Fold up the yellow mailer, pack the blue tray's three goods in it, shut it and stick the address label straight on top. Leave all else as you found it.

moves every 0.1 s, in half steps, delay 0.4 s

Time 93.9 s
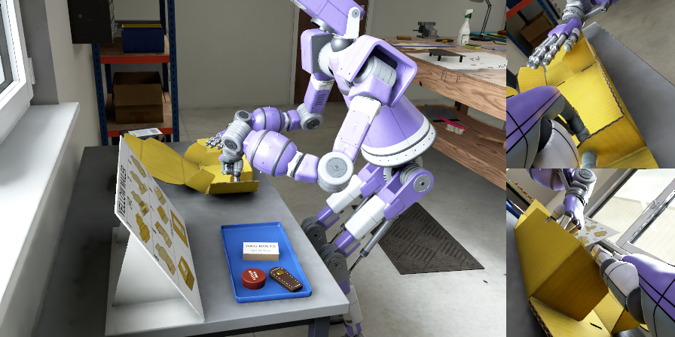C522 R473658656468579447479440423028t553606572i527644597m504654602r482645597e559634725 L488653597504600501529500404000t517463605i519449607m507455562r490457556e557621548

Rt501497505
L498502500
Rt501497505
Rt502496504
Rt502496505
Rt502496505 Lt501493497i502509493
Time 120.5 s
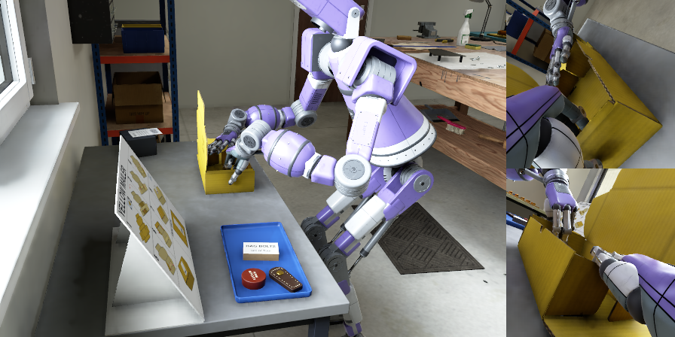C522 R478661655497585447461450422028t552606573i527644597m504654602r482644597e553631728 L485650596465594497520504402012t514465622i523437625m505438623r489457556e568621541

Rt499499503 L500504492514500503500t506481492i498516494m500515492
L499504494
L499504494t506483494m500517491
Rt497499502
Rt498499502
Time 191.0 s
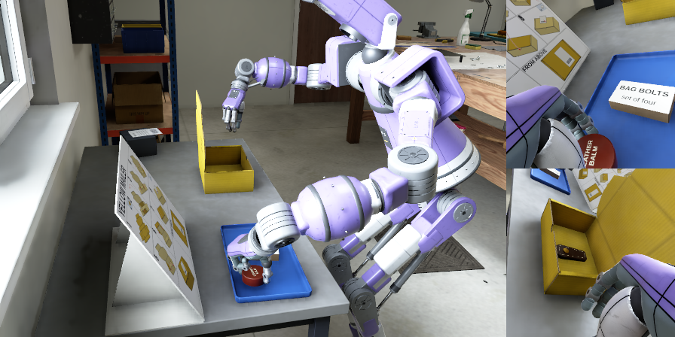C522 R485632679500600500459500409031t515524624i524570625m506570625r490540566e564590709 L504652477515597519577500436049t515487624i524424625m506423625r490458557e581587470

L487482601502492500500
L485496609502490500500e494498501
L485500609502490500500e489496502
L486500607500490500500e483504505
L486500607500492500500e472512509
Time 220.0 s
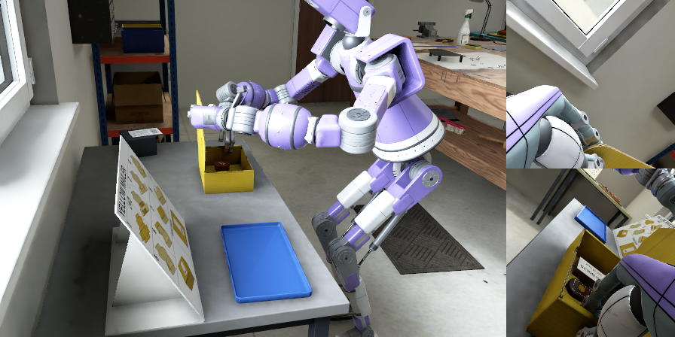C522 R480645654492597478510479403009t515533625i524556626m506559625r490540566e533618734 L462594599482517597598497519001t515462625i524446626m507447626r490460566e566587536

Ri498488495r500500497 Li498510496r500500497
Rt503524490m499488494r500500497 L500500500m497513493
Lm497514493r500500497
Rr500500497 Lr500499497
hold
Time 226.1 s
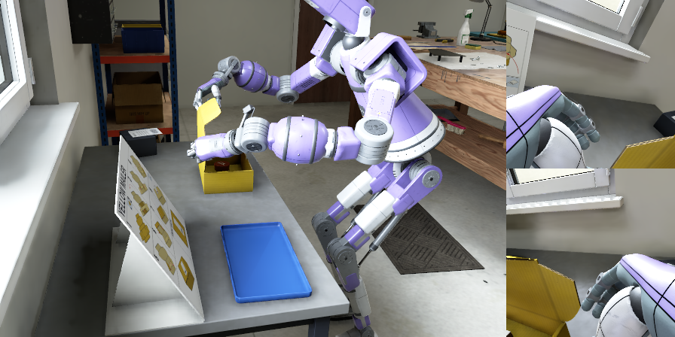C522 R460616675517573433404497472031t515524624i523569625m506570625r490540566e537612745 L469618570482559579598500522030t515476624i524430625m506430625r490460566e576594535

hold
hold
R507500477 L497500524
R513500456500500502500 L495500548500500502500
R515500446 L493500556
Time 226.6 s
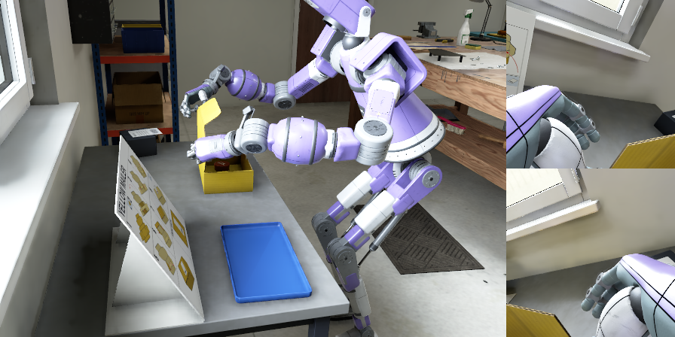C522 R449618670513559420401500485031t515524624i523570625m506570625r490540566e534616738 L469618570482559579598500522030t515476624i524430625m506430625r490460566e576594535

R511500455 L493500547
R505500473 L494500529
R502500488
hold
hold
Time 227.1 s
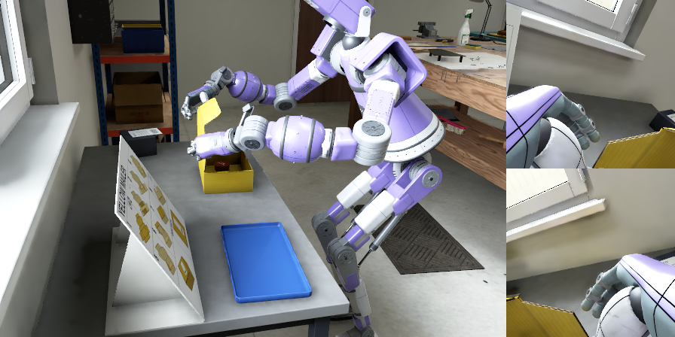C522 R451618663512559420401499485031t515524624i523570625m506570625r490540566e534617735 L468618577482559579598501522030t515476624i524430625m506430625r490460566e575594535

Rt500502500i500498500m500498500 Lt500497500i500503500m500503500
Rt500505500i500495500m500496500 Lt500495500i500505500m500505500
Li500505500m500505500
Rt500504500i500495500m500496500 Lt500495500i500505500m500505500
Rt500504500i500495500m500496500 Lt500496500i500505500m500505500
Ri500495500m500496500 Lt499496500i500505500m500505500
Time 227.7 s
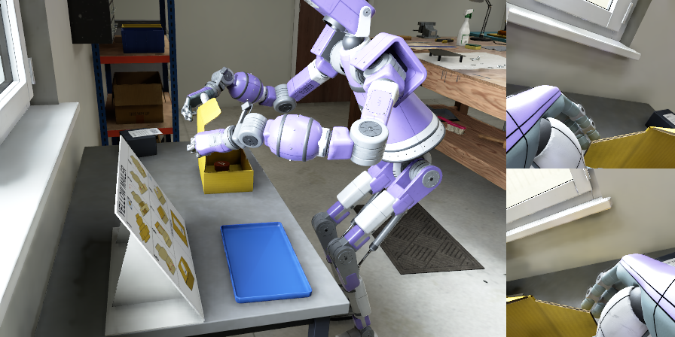C522 R452618660512559420401499485030t515524624i523569625m506569625r490540566e533618734 L467618581482559579598501522029t515475624i524431625m506431625r490460566e573595536

Rt500503500i500495500m500496500 Lt499496500i500505500m500505500
Rt500503500i500495500m500496500 Lt500495500i500505500m500505500
Rt500504500i500495500m500496500 Lt500495500i500506500m500505500
Rt500504500i500495500m500496500 Lt500495500i500506500m500505500
Rt500504500i500494500m500496500 Lt500495500i500506500m500505500
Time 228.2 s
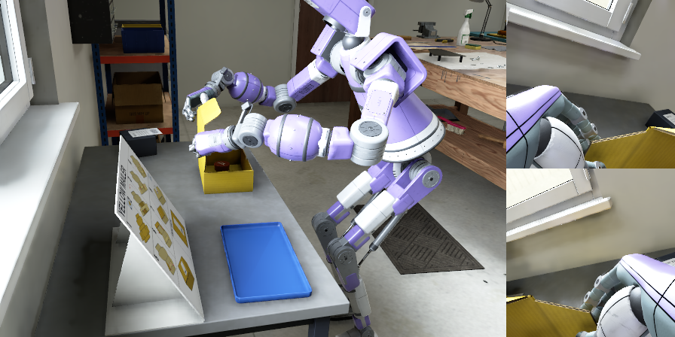C522 R452618660512559420401499485018t515530624i523562625m506563625r490540566e533618734 L467618581482559579598501522015t516469624i524438626m506438625r490460566e573595536

Rt500504500i500495500m500496500 Lt500495500m500505500
Rt500504500m500496500 Lt500496499i499503499m500502499
Rt499500500i500499499m500495500 Lt501490496i499505497m499504497r500500498
Rt500503499i499496499m500500499 Lt502484493i498507496m499506495r500500497
Rt500509497i499494498m500498498r500500499 Lt502483493m499507496
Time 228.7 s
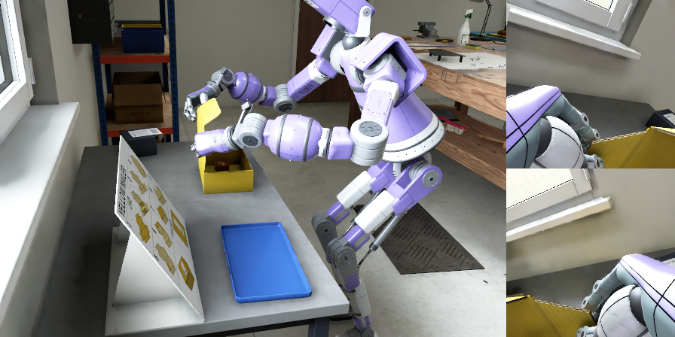C522 R452618660512559420401499485005t515536624i524554626m506557625r490540566e533618734 L467618581482559579598501522001t515462625i524446626m506446626r490460566e573595536

Rt501515495i498491497m500496497r500500497 Li498508497m500508496r500500497
Rt501516494i498491496m500495497 Lr500500497
Ri497490496m500495497r500500497
Rm499495498r500500497 Lr500499497
hold
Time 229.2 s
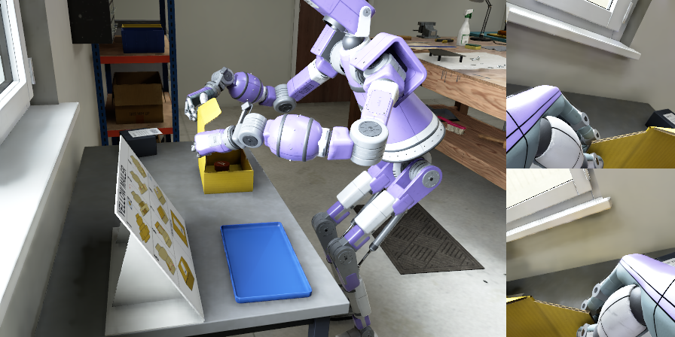C522 R452618660512559420401499485000t515537624i524552626m506553624r490540565e533618734 L467618581482559579598501522000t515460624i524448625m506447625r490460564e573595536

Rr500500497
Lr500499497
Rt502514495r500501497
R504500501500508500500 L504500501500492500500
R508502502500516500500 L508500502500484500500r500499499
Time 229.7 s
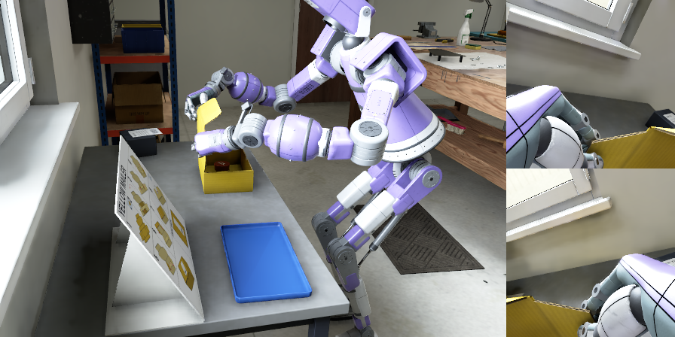C522 R452618660512559420401499485000t515539624i524551626m506553624r490540560e533618734 L467618581482559579598501522000t515460624i524448625m507447625r490459559e573595536

R514502501500526500500r500501499 L514500503500474500500
R518502500500532500500 L517502505500466500500
R520502500500538500500 L519502508500462500500
R521502498500538500500m500494497r500501499 L518502510502462500500
R519502496500538500500 L516502511502462500500e519528508
R522502494500538500500 L518500514502462500500
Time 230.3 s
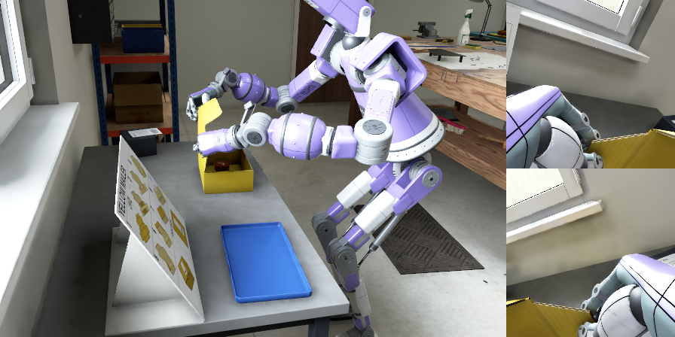C522 R453618660503559419400499495000t515539624i524551626m506553624r490542557e536620735 L468618581474559576595501532000t515460624i524448625m507447625r490457556e577593534

R522502492498538500500 L517500516502462500500
R524502491498538500500m499491496 L517502518502460500500t504485495m498511495
R523502486498538500500 L515502519502462500500
R523504484500536500500e523530437 L516502522502462500500
R526504481500538500500e523528433 L517504526502462502500
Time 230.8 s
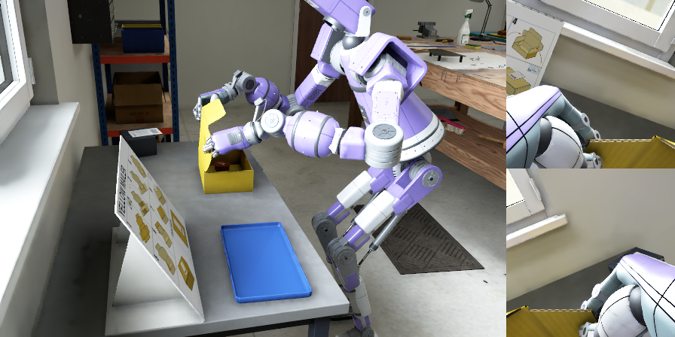C522 R457618660476559423404499528000t514539624i524550626m506554625r490543556e545628730 L472618583450559564579501561000t514460624i524449625m508445626r490457556e583597534

R529506479498538502500e524524431 L519504528500462502500
R531508476498536502500e520518439 L520506532500462502500e463554554
R532510472498536502500e512510451 L519508536502464502500
R533510468500532502500e504504458 L518510542502468502500
R531514465500526502500e508506459 L516512544502472502500
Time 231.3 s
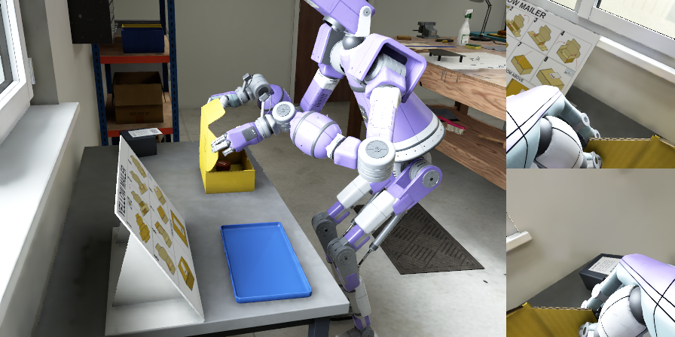C522 R462618659451558435419498559000t514539624i524551626m506554625r490543556e552637715 L476618585430557543553502584000t514459624i524448625m507445626r490457556e581610542

R530516463497520504500e519508457 L513516545501478504500
R527520465496516507500t502514495m500495497e529508467 L512520541501484506500
R529528477493508515500e543510498 L519528530501490516500m499507496
R531536490489502522500t500515494m500498498e555512531 L523536519501496525500
R529544496488498530500 L526544513502502531500
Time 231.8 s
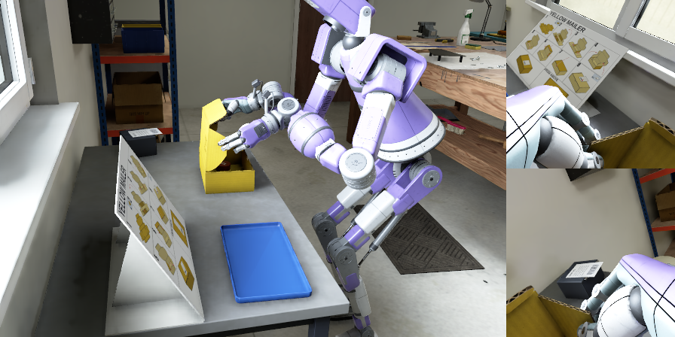C522 R469619654432555452441498581000t516539624i524552626m505551624r490543556e556640703 L481619593419555520526502597000t516460624i525447626m507448625r490457556e573622556

R525546497486496532500 L522546511502504533500
R523550496486496530500 L518550510502504533500
R519550496488496528500t498515494i496487495m500498499 L517550509502504531500
R513544494492494521500 L511544508500504522500
R507536493495494513500 L507536507499504514500e512502500
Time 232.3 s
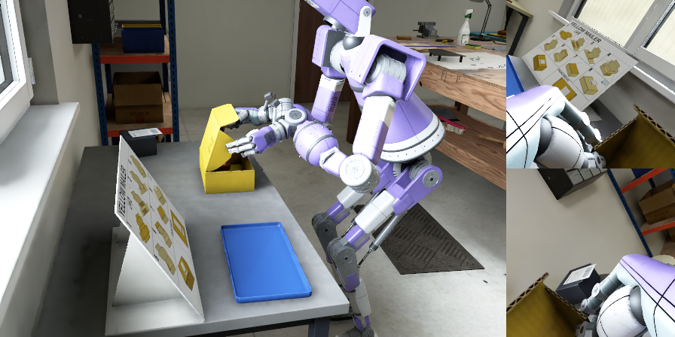C522 R476624651419538455449495586000t518538624i525554627m506550623r490543556e567642705 L486624598408537513516505599000t517461625i525446626m507448625r490457556e579628562

R501524494 L501524506
R500516492500496500500
hold
hold
Rt499518493i496486494m500497499 L495508503t501487495i497508497m499506497
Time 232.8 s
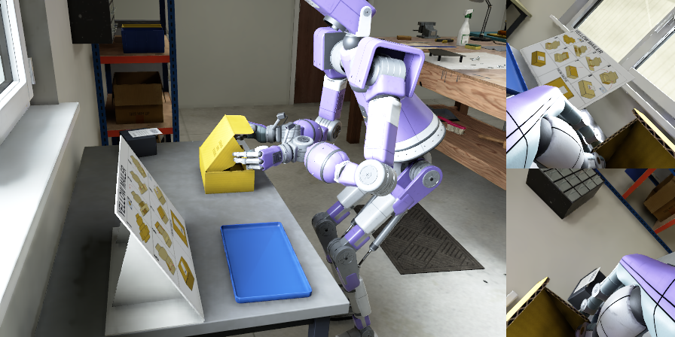C522 R481632652414513451450492586000t517537624i524553627m506551623r490543556e577642712 L491632599402513514516508598000t517461625i525446626m507447625r490457556e589631562

Rt499519493i496485494m500496499 Lt500496499i499503499m499502499
L496506501t500501500i500499500m500499500
Lt500501500i500499500m500498500
Rt499519492 L496504497t500502500i500498500m501498500
Ri495485494 Lt500502500i500498500m500497500
L503504496t500505500i500494500m500494500r500501502
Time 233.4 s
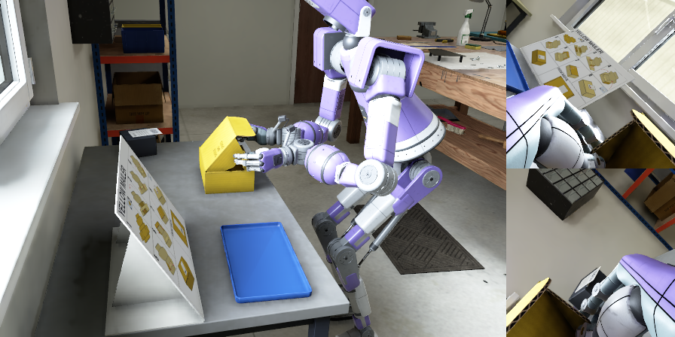C522 R481633652414512450449492586000t517538624i525553626m506551624r490543556e577642713 L491633599402512515516508598001t516462625i525445626m507447625r490457556e589630562

Ri495484494 L513502496t499509500i500490499m499489500r500501505
L533502496t499514499i498486498m499486500r500501505
L551500490t499515499i498483497m500484499r500501506
L551496457498500500500t499510499i499489499m499489499r500501505
R499506496 L537486426494502497500i500496501m500495500r500501504
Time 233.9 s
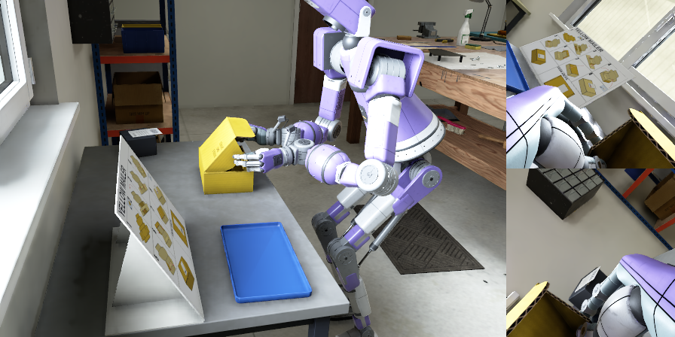C522 R481633652414512450449492586000t516538624i523553626m506552624r490543556e577642713 L491633599402513516517508598011t516466625i525439627m507441626r490458557e590630561

L505466422480510488500i500502501
L475444440466518477500
L457432459457524471500r500500501e474408428
L455430471455524469500e468408437
L455430479453524468500
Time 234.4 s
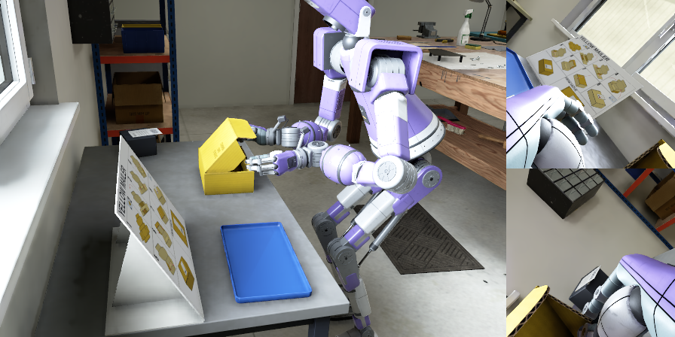C522 R480633651414512450449492585000t515538624i521552626m506551624r490543556e577642713 L501632591402515516518510598043t515482624i524422625m506424625r490459565e599624552

L458434494453524470500
L466440518455524471500
L473448542455524469500
L480456569455524469500
L486462591453524468500e388510533
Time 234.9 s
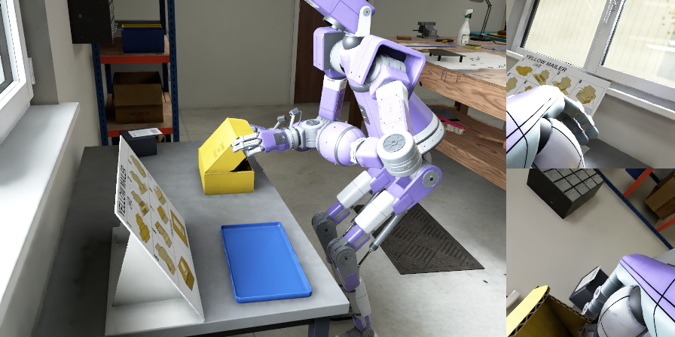C522 R480633651414512450449492585000t515538624i521552626m506551624r490543556e577642713 L491615580415548523544538581043t515482624i523424625m507424625r490460566e594602535

L490464604453524468500e366506551
Rt500519493i499487495 L489464606453524468500e357494566
L489466608455524469500e356482582
L491472608459524471500e365470594
L491488608467518479500e389476598
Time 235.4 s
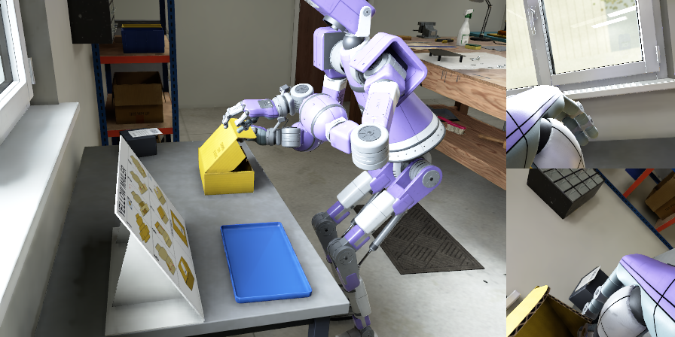C522 R480633651414512450449492586000t515538624i521552626m506551624r490543556e577642713 L487604596437576513570550551043t515482624i523424625m507424625r490460566e576598537

L491506606478512486500e413490599
L491518586e445502581
L495520558
L496512530500500500500
L498506512
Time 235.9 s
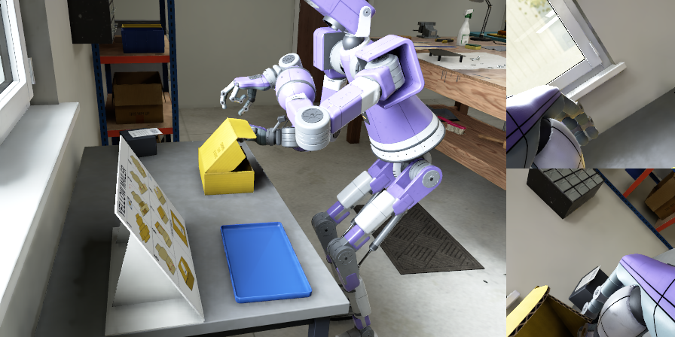C522 R480633651414512450449492586000t515537624i522552626m506551624r490543556e577642713 L485598620456590495587544521043t515482624i523424625m507424625r490460566e541594558

hold
hold
L500506498
L503512496
L505520497
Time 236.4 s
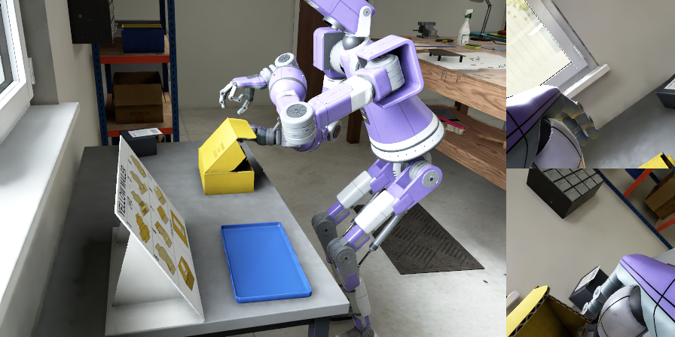C522 R480633651414512450449492586000t515537624i522552626m506551624r490543556e577642713 L484601634459591492589542517043t515482624i523424625m507424625r490460566e533594571

L505524495
L505526495
L505526497
L505526497
L505526497500498498500
L500520498
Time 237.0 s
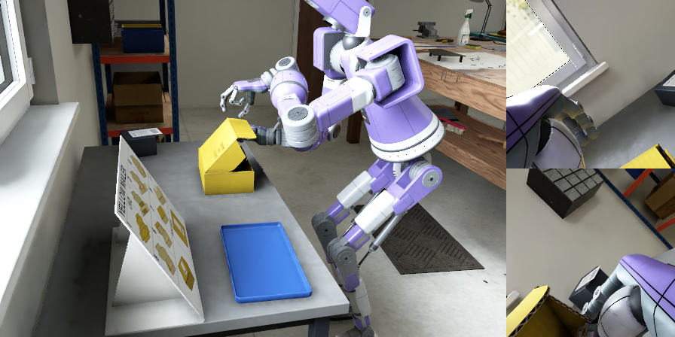C522 R480633651414512450449492585000t515537624i522552626m506551624r490543556e577642713 L485605633459591492589542517043t515482624i523424625m507424625r490460566e535597570

L498518500500500498500
Lt500501501
L500506498t500502501
hold
hold
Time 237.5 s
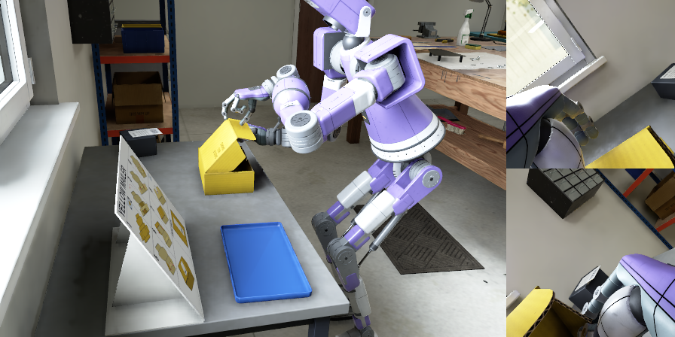C522 R481633651414512450449492585000t514537624i522552626m506551624r490543556e577642713 L486611632459591492589542518041t515481624i523424625m507424625r490460566e537600569

Lt500503500
Rt500515494i499490496m500497498
R498504498t500505498i500497499m500499499
Rt500499500i500501500m500501500
R498502498t500499500i500502501
R498502498t500499500i500505502m500503501
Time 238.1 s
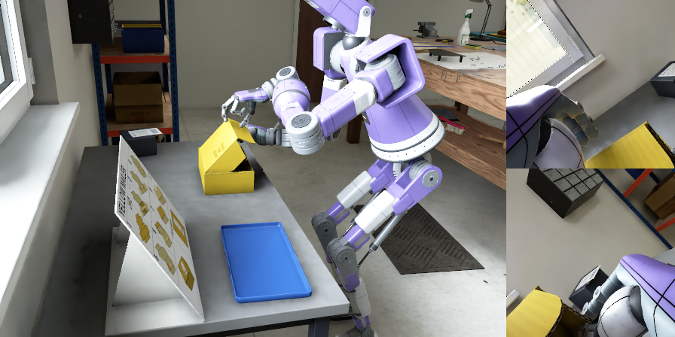C522 R481633651414512450449492585000t514537624i522551626m506551624r490543556e577642713 L486612632460591492590541517042t515482624i523424625m507424625r490460566e538601568

R498502500t500499500m500503501
R499500504t500495500i499507500m500507501r500499502
R505500507t500490500i499507498m500512501r500499505
R513500509t500486500i500515500m500516501r500497506
R531500516t500483499i501515499m500518500r500498506e520494524
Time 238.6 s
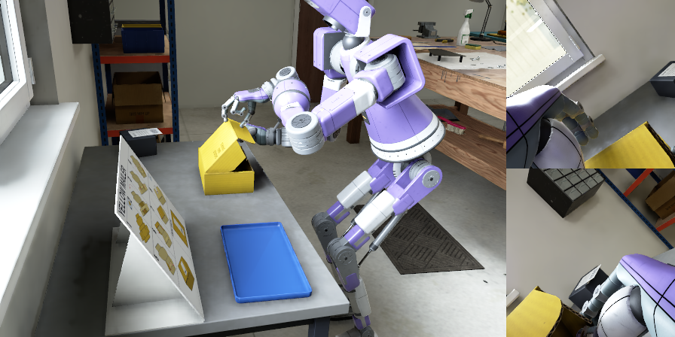C522 R480633651415513449448492585004t515535625i522554627m506553624r490543556e577642713 L486612632460591492590541517043t515483624i523424625m507424625r490460566e538601568

R547500532t500482500i502521500m500519500r500499505e530490543
R532500563503498496500i502516499m500515500r500500504e528478573 Le496494499
R504496584509492494500t501494500e510466596
R480494569521478486500e479454608 Lt500500501
R472496539531466478500e449446604
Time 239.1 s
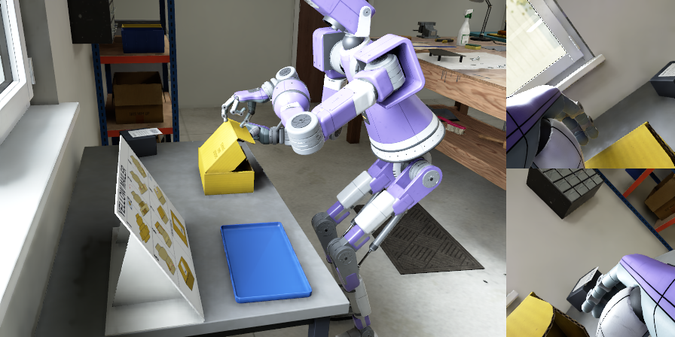C522 R485633654415513449448492585039t514518624i522571626m506573625r490540563e579642716 L486612632460591492590541517043t515483624i523424625m507424625r490460566e538601568

R466496516538460473500e425440593 Lt500499500
R467498504538460473500e413434579
R465500499540460473500e405426567
R466500497538458471500
R466502495538458473500 L500502500
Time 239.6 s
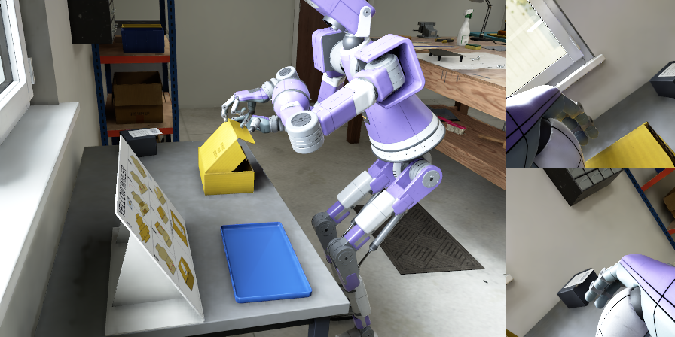C522 R484633668427532439433486573061t515509624i524585625m506585625r490540566e578632739 L486612632460591492590541517043t515483625i523424625m507424625r490460566e537600568

R464502495538456473500
R462504495538454475500 L500504500500500502500t500499500
R462504495535452478500
R461506492532448482500 L500504500500500502500
R457508490529446485500
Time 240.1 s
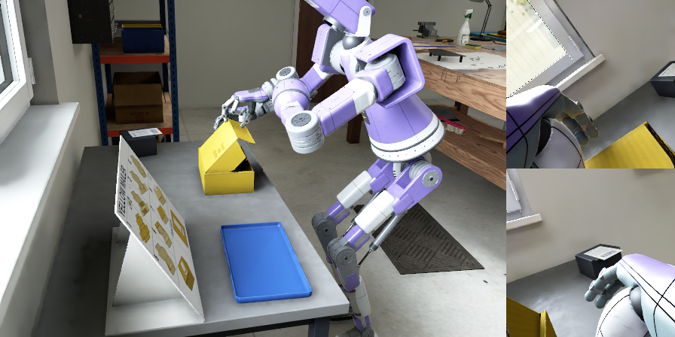C522 R477635668463567436409485538061t515509624i524585625m506585625r490540566e555614755 L486612632460591492590541517043t515483625i523424625m507424625r490460566e538600568

R458510488524444492500 L500504500500500502500
R456512485521440496500 L500504500
R454514483514438501500 L500504500500500502500
R454514483510438502500 L500504500
R454514483509438504500 L500504500500500502500
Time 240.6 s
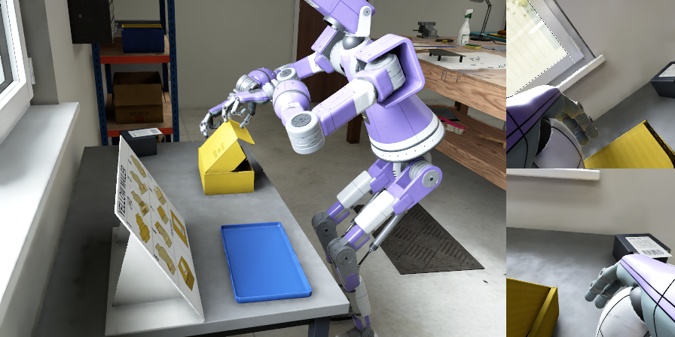C522 R468637667501587451400496492061t515509624i524585625m506585625r490540566e537599755 L486613632459591492589542517042t515482625i523424625m507424625r490460566e538600568

R457514481507438505500 L500504500
R460516468507438505500 L500504500500500502500
R467518453507444505500 Lt500502500
R488518424506460503500 L500504500500500502500
R510520410504482503500 Lt500503500
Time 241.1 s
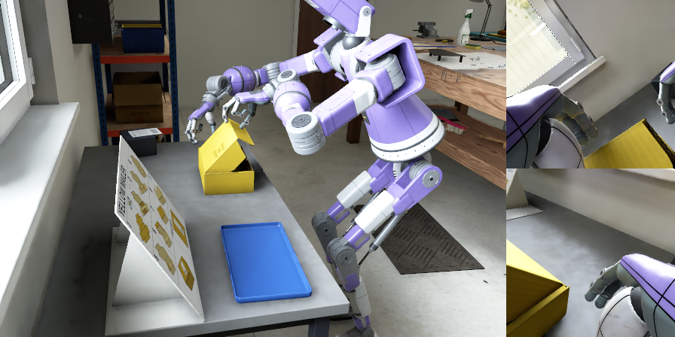C522 R457640663522592469419499441061t515509624i524585625m506585625r490540566e523596744 L486613632457590492588543517041t515481624i523424625m507424625r490460566e538601568

R519516432 L500504500500500502500t500503500
R518508473
R511504498
hold
hold
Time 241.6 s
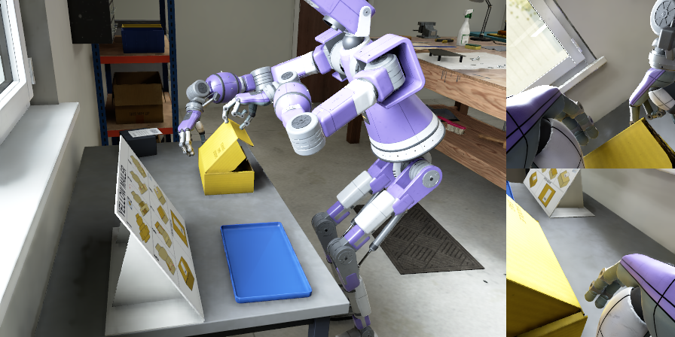C522 R454645647529594481445500417061t515509624i524585625m506585625r490540566e511597721 L487614632456590491588544517042t515482624i523424625m507424625r490460566e538601568

hold
R506500501 L500508500500500498500
R512500502 L500516500
L498524498500500502500
L494530497498500508500
L489532496497500514500
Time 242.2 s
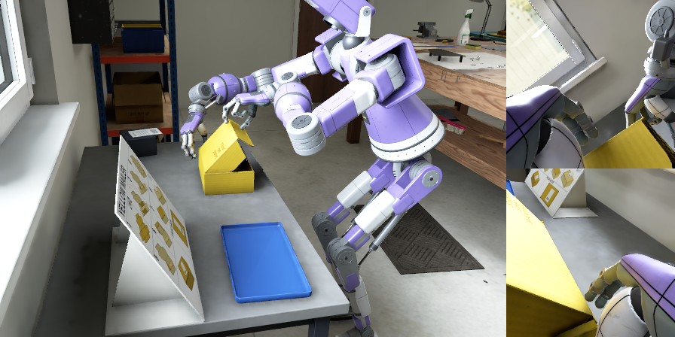C522 R455646645528594481444500417061t515509624i524585625m506585625r490540566e512598721 L487614632456589491588545517043t515483624i523424625m507424625r490460566e539601568

L484530497497500516500
L484526497497500514500
L488520498498500512500
Lt501500501
L494506499
